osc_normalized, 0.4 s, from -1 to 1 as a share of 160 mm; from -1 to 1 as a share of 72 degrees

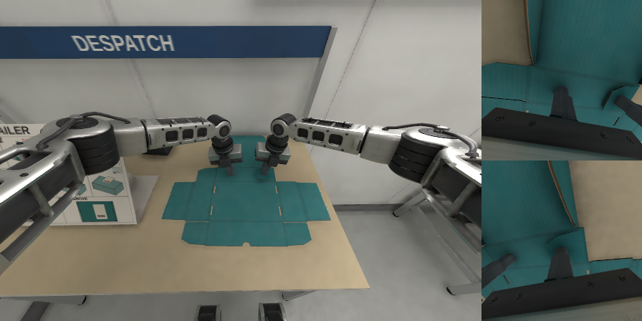R 517 -102 841, 1 18 -98, -4 -98 -18, 0. L 519 25 836, 0 -14 -99, -4 -99 14, 0. Base. Head -1 46. Camera 118 -2 1311, 70 -2 -71, -3 -100 0

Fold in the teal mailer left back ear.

[-0.001, -0.002, -0.044, 0.000, 0.000, 0.000, 1.00, 0.017, 0.445, 0.155, 0.061, -0.002, 0.002, 1.00, 0.000, 0.000, 0.000, 0.000, 0.000]
